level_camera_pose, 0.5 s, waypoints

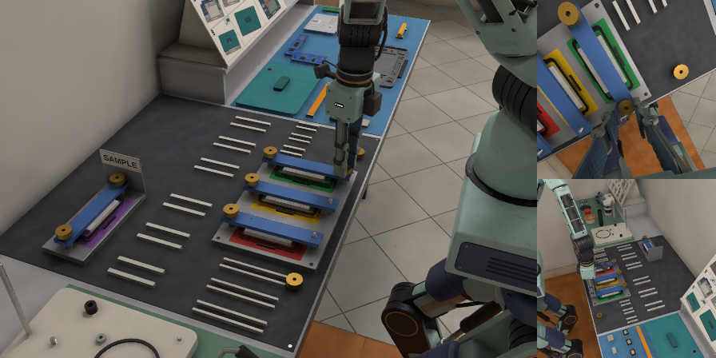R 151 630 857, 0 100 1, 59 -1 81, 25. Base. Camera 1477, 0 62 79, 100 0 0
R538657464500600501559499581025 B500500500

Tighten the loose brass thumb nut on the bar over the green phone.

R538657464500600500560499580037
